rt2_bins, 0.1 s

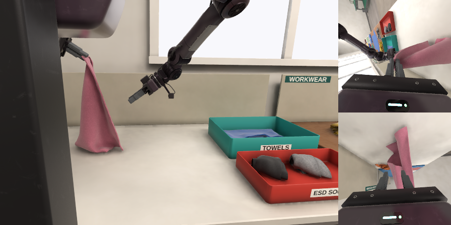R 538 -126 1032, 0 81 -59, -100 0 0, 36. L 480 42 1206, -9 -84 -53, 25 49 -83, 4. Base. Camera -374 -174 1210, 96 -12 -25, -12 -99 2

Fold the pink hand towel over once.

0 127 125 128 118 128 123 171 118 132 120 129 130 129 255 128 128 128
